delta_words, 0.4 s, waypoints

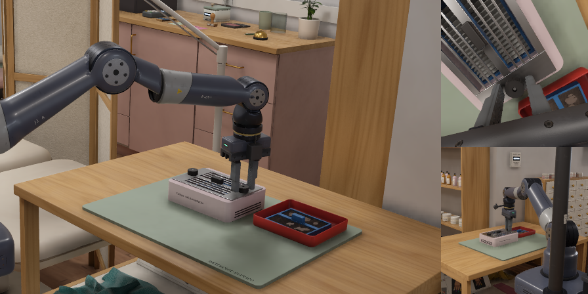R 91 607 1633, 0 100 1, 85 -1 53, 34. Camera 688, 2 30 95, 100 -6 0

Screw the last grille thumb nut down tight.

R right 0 ccw 46
